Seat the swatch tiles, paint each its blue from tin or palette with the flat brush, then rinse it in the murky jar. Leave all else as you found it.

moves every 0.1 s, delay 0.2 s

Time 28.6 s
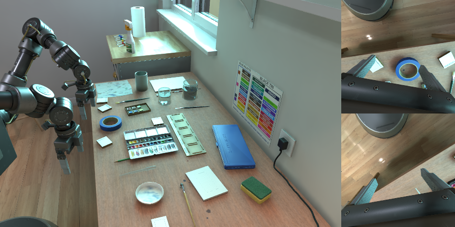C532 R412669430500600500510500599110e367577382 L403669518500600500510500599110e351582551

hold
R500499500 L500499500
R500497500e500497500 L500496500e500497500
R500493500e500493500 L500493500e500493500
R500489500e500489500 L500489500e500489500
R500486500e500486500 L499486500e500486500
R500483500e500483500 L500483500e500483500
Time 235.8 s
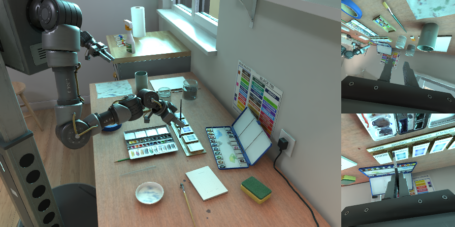C532 R517669489567572518473501596006e418637433 L414643621579547460540509591026e312609611

R521504490501499499500
R510502494
R503500498
hold
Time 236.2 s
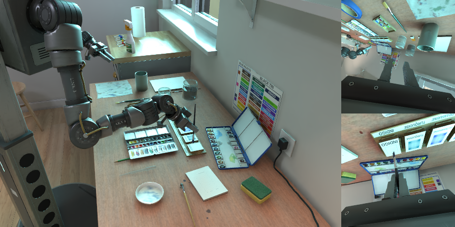C532 R530670482567571519472500596006e427636432 L414643621579547460540509591026e312609611

hold
hold
R496506506500500503500
R492512511501500505500
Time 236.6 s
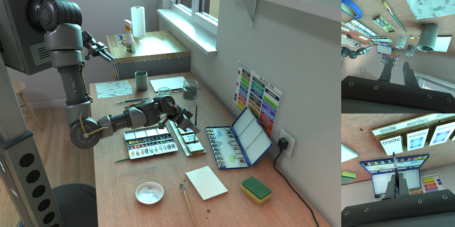C532 R530670481568571520472500596006e427636431 L414643621579547460540509591026e312609611

R493515510
R496513504
R500508494
R504503485
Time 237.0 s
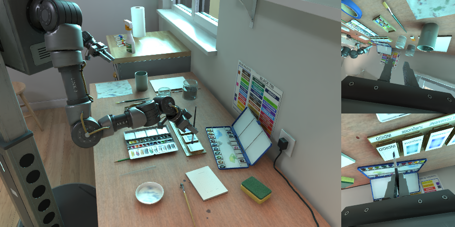C532 R528674485564574520472498596006e427637434 L414643621579547460540509591026e312609611

R507503478
R508503478
R504503493499500501500
R498503511
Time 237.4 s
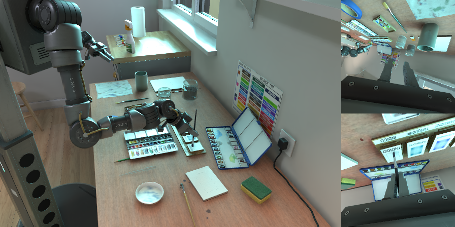C532 R529676480565573521472498596006e427636432 L414643621579547460540509591026e312609611

R494502524
R494502524
R500502508
R505502489
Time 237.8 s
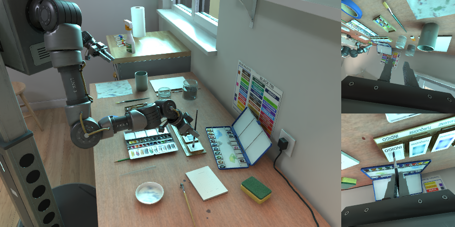C532 R529676482564574520472499596006e427636433 L414643621579547460540509591026e312609611

R509502475
R509502476
R504502492
R498502512
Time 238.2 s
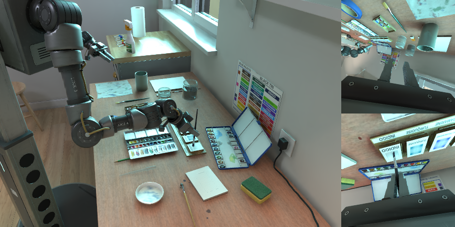C532 R530676481564574521472498596006e428636432 L414643621579547460540509591026e312609611

R494502525
R494502525
R499502507
R506502488
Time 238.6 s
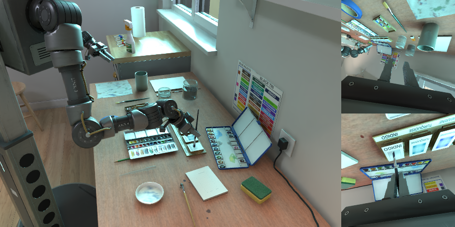C532 R530676482564574520472499596006e428636433 L414643621579547460540509591026e312609611

R509502476
R509502477
R504502493
R498502512
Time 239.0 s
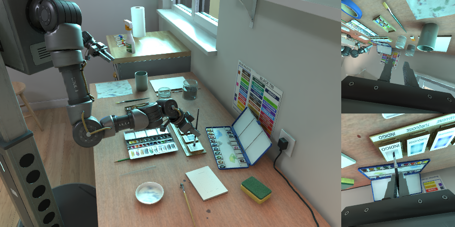C532 R531676481564574521472498596006e429636433 L414643621579547460540509591026e312609611

R494502525
R494502524
R499502508
R505502488
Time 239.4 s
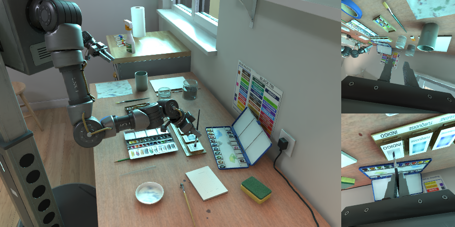C532 R532676483564574520472499596006e429636434 L414643621579547460540509591026e312609611

R509502475
R509502476
R504502494
R498502513
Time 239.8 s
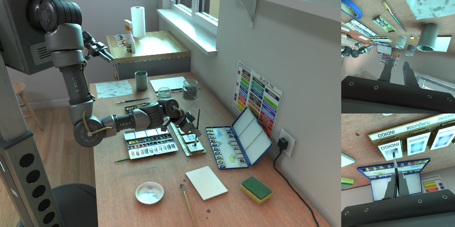C532 R532676483564574521472498596006e430636434 L414643621579547460540509591026e312609611

R494502525
R494502524
R499502507
R505502488
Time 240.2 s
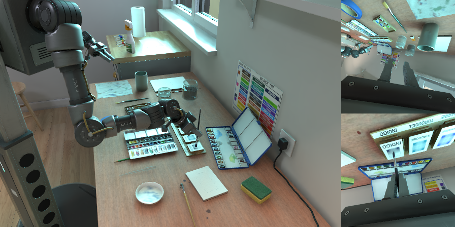C532 R533676483564574520472499596006e430636435 L414643621579547460540509591026e312609611

R509502476
R509502477
R504502493
R498502512
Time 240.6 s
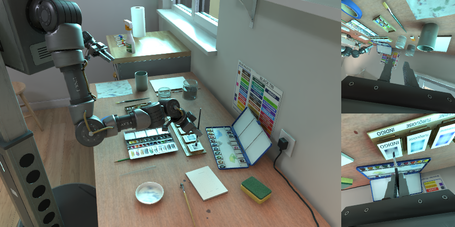C532 R534676482564574521472498596006e431636434 L414643621579547460540509591026e312609611

R494502525
R494502525
R499502507
R505502489
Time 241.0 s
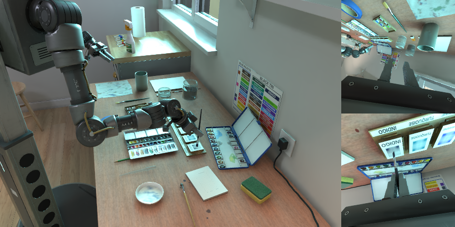C532 R534676483564574520472499596006e431636435 L414643621579547460540509591026e312609611

R509502476
R509502477
R504502493
R498502512
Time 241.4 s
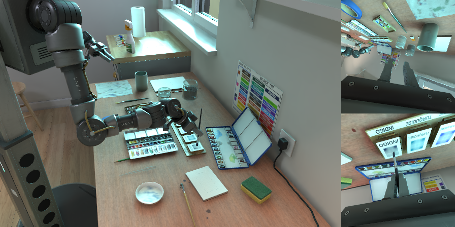C532 R535676482564574521472498596006e432636435 L414643621579547460540509591026e312609611

R494502524
R494502525
R499502508
R505502488
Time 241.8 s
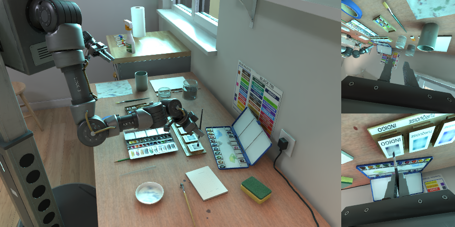C532 R535676483564574520472499596006e432636436 L414643621579547460540509591026e312609611

R509502475
R508502477
R503502494
R498502513
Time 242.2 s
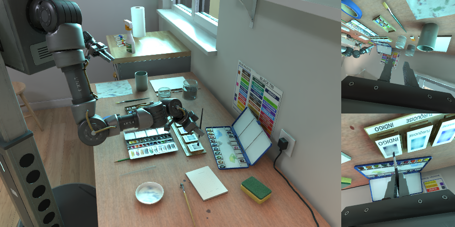C532 R536676482564574521472498596006e433636436 L414643621579547460540509591026e312609611

R495502524
R495502525
R500502508
R505502489
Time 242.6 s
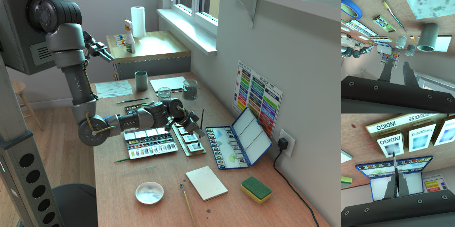C532 R536676484564574520472499596006e433636437 L414643621579547460540509591026e312609611

R507502478
R506502479
R504502486
hold
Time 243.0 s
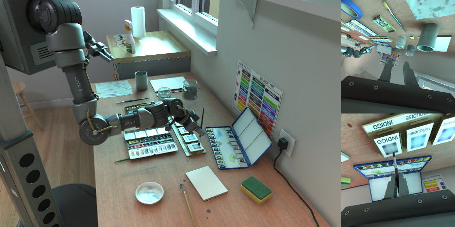C532 R537676483564574521472498596006e433636436 L414643621579547460540509591026e312609611

hold
hold
hold
R501491500
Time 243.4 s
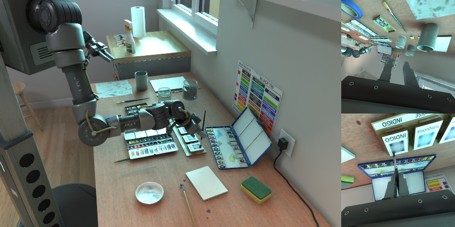C532 R538676480564574521472498596006e434636435 L414643621579547460540509591026e312609611

R500480504
R499475523500498499500
R497478542500496499500
R496483555500495498500
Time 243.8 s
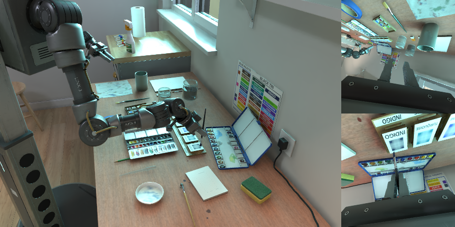C532 R538672480564574520472498596006e434636435 L414643621579547460540509591026e312609611

R496487559500494498500
R496491559500494498500
R496490559500494498500
R495490559500493498500
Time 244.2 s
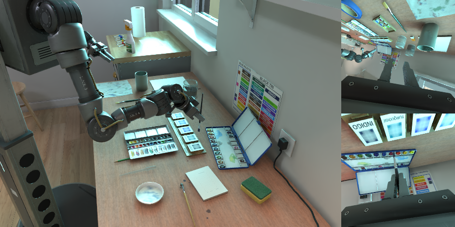C532 R537666497564573523467499594006e439637443 L414643621579547460540509591026e312609611

R496489558500493499500
R496489558500493499500
R495488559500493500500
R495488558500492500500
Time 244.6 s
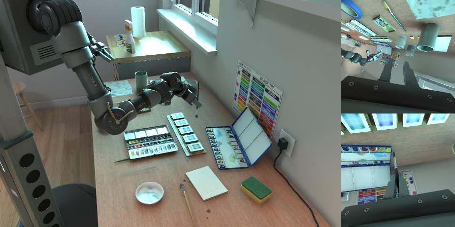C532 R535661524563571530457500590006e447636453 L414643621579547460540509591026e312609611

R495487558500492500500
R495487559500492500500
R495488559500492500500
R495489559500492500500
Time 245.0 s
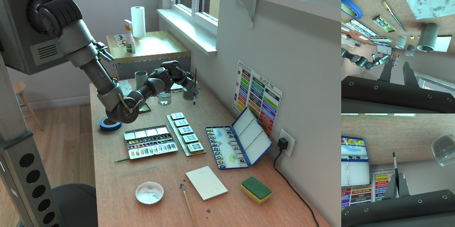C532 R533656548560571536448501585006e455634467 L414643621579547460540509591026e312609611

R495490559500492501500
R495491559500492501500
R495492558500492501500
R495494558501492500500
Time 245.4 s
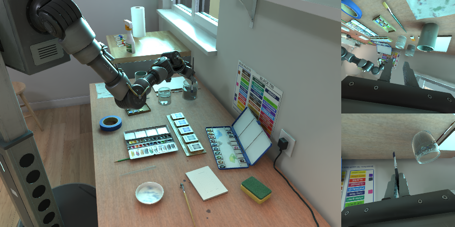C532 R532652573556572542439501579006e461628485 L414643621579547460540509591026e312609611

R495497556501493500500
R496500545500494500500
R497501531500496500500
R499501515
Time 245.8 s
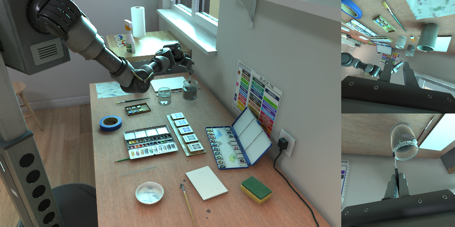C532 R530650596550572548431500572006e463620503 L414643621579547460540509591026e312609611

R499500505
hold
hold
hold
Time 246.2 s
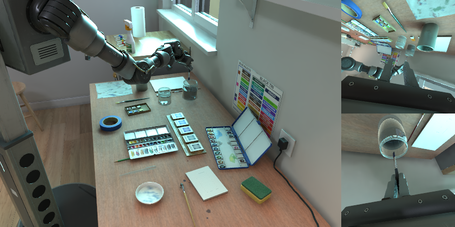C532 R529650605549572550428500570006e464615510 L414643621579547460540509591026e312609611

R502510503
R504520506
R503534507
R501541506
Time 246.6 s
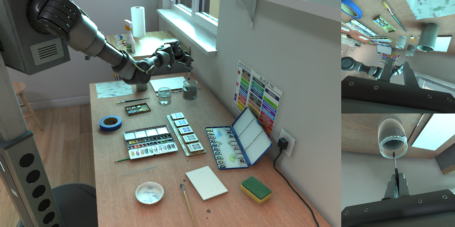C532 R530651605549572550428500570006e464615511 L414643621579547460540509591026e312609611

R499538504
R499527503
R504517504
R508512505
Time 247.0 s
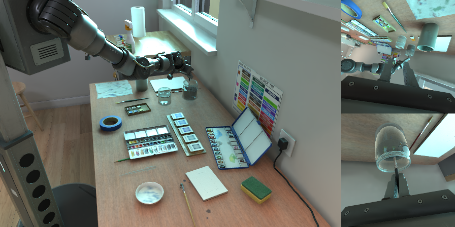C532 R530666608549572550428500570006e463612516 L414643621579547460540509591026e312609611

R510505499
R508502490
R501500484
R492500486
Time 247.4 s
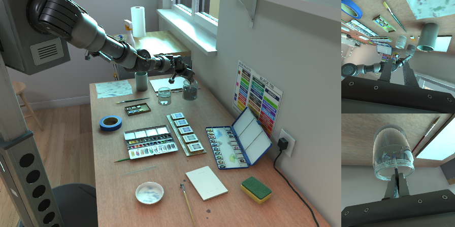C532 R533671609549572550428500570006e464606521 L414643621579547460540509591026e312609611

R486499494
R485500504
R490500512
R499500516
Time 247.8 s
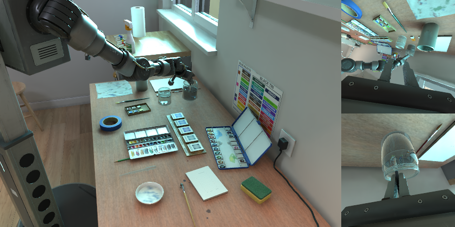C532 R531671604549572550428500570006e463613513 L414643621579547460540509591026e312609611

R509499512
R514500505
R514499495
R510499488
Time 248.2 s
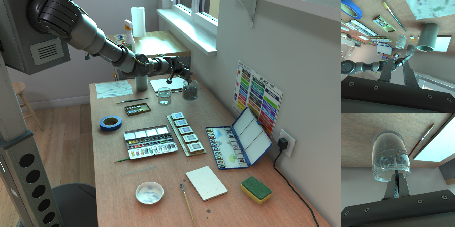C532 R530671609549572550428500570006e462609520 L414643621579547460540509591026e312609611

R501500485
R492500487
R486500495
R485500504
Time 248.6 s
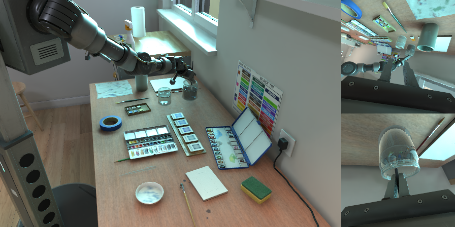C532 R534671606549572550428500570006e465609517 L414643621579547460540509591026e312609611

R490500512
R498500515
R508499512
R514500506
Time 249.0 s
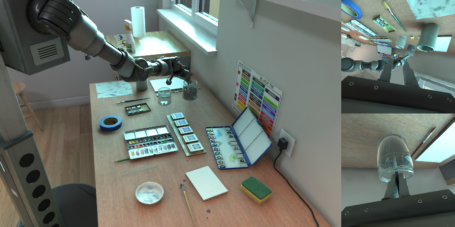C532 R529671606549572550428500570006e462613515 L414643621579547460540509591026e312609611

R515499495
R510499488
R501500485
R492500487e499521476
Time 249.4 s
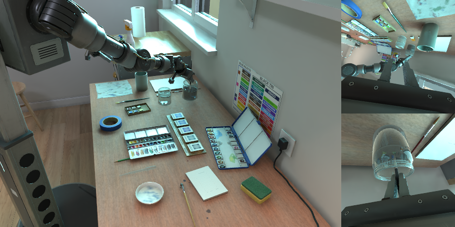C532 R533671609549572550428500570006e464606521 L414643621579547460540509591026e312609611

R486500494e496517483
R485500504
R491500512
R497500515
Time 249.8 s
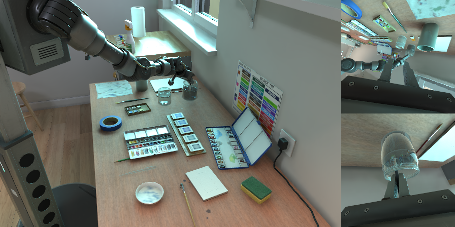C532 R531671604549572550428500570006e464613513 L414643621579547460540509591026e312609611

R500499511
R501499504
hold
hold
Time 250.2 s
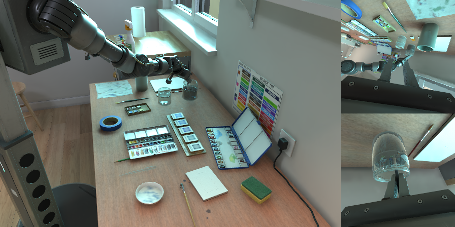C532 R529671609549572550428500570006e463610518 L414643621579547460540509591026e312609611

hold
R501491499
R502480499
R504465497
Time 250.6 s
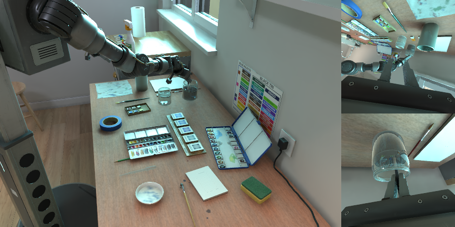C532 R529671609549572550428500570006e463610518 L414643621579547460540509591026e312609611

R503455494
R499451490
R492457485
R480473476
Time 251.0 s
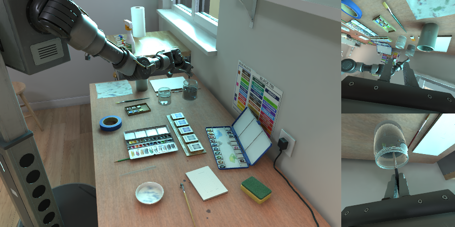C532 R530658608549572550428500570006e464612513 L414643621579547460540509591026e312609611

R469488468
R463497463
R462498461
R461499462
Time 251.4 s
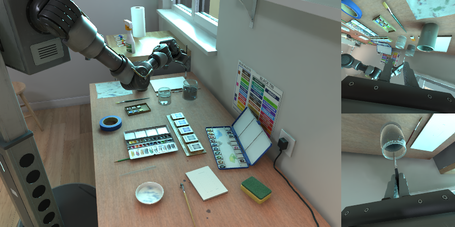C532 R523646599549572550428500570006e462621503 L414643621579547460540509591026e312609611

R461500463
R462499464
R464499465
R471500472
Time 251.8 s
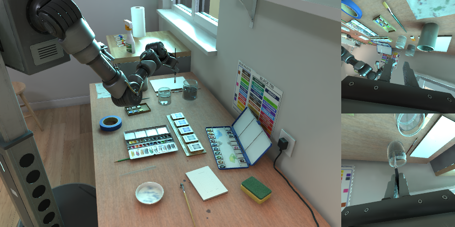C532 R507645583549572550428500570006e455631487 L414643621579547460540509591026e312609611

R480500481
R490501491
hold
hold
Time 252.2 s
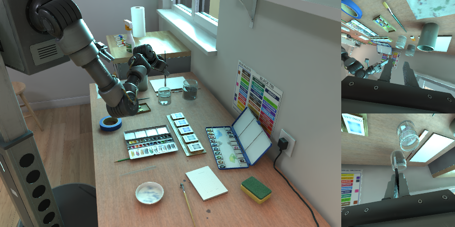C532 R495644572549572550428500570006e453634474 L414643621579547460540509591026e312609611

hold
hold
B501500497
B506500490
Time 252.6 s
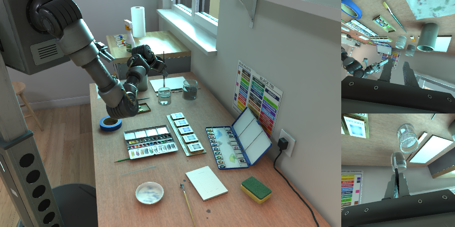C532 R494645571549572550428500570006e453634473 L414643621579547460540509591026e312609611

B512500478
R502501500 B518499466
L504501501 B524499454
B529499446
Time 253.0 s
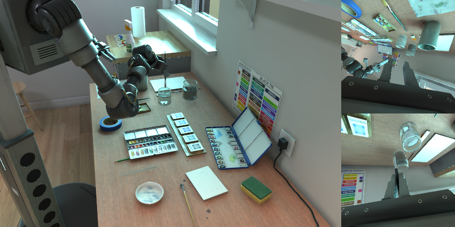C532 R497644569550572548430500572006e454634472 L418643621578547458543509590026e316609614

R501500499 L502500499 B534498437
B537498429
R501501499 B540497425
L501500499 B542497421
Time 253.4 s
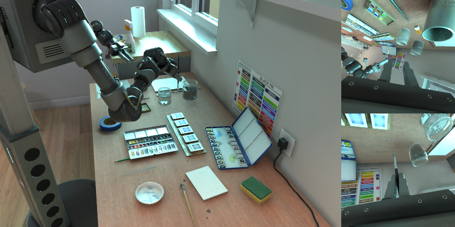C532 R516644554557572540442500582006e457634465 L446643618570547447556509582026e344609627

B543497419
B543497420
B542497420
B540497424
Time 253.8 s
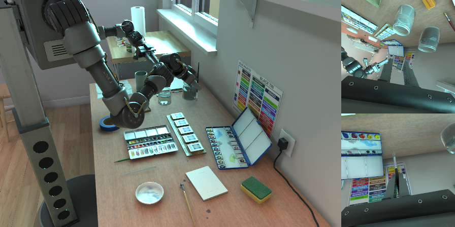C532 R538645528564572526462500592006e461634455 L484643606556547432573509567026e387609638

B537497430
B534497437
B529498446
R499499500 B524498457
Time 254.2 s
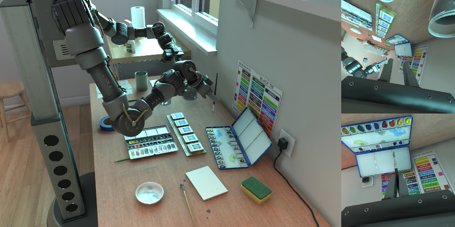C532 R553645498569572511483500599006e461634444 L519643586540547421586509549026e430609639

L498499501 B518499467
R499498501 B512499478
L498499502 B505499489
R499498502 L497499502
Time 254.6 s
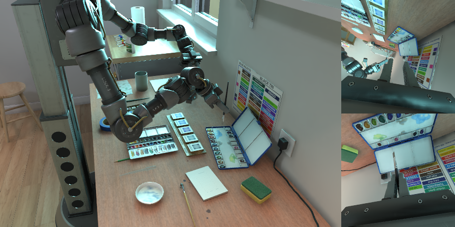C532 R560645479569572502497500600006e461634438 L537644570529547417592510537026e456609635

hold
hold
hold
hold
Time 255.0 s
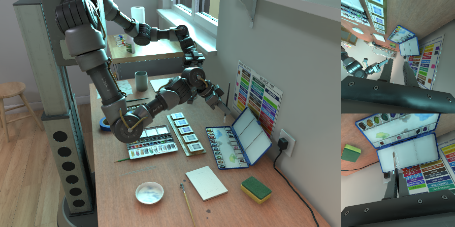C532 R560644477570572501499500600006e462634437 L538643569527547416593509536026e459609635

hold
R499500500 L500499500
hold
hold
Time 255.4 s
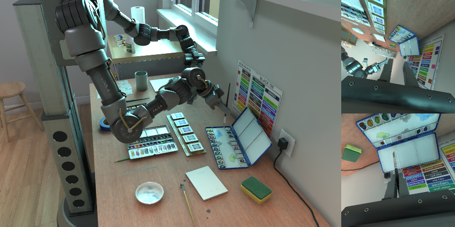C532 R560644477569572501499500600006e461634436 L539643569527547416593509536026e459609634

hold
R495501508501497499500 L498498492499501499504 B500500500
R489503518502494497500 L496495484498503497500
R481505530503490494500 L494493476497505496500
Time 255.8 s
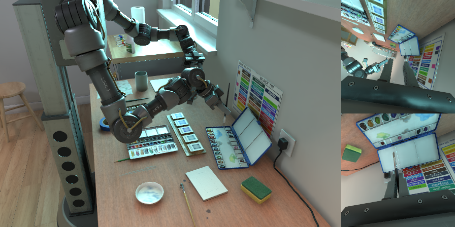C532 R560644477570572501499500600006e461634436 L539643569527547416593509536026e460609634

R476505537503487492500 L493491472497506495500
R473507545504485492500e491498482 L491490466496507494500
R473507547504484493500e490500491 L490489462496507493500
R474506547505483495500e488504501 L490489461495507493500
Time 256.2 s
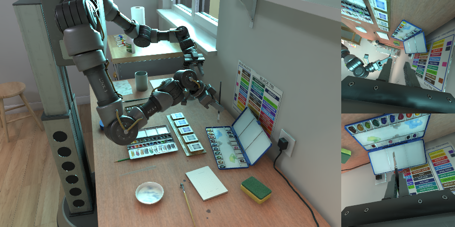C532 R553646487574567512486498599006e457634433 L537641560525543413595506530030e460611631

R476503545505483496500e488505504 L490488462495508494500
R477502543506483497500e493503502 L490488461495508494500
R479501539506483498500 L491488462496508493500
R481501535506483499500 L491491466496507494500
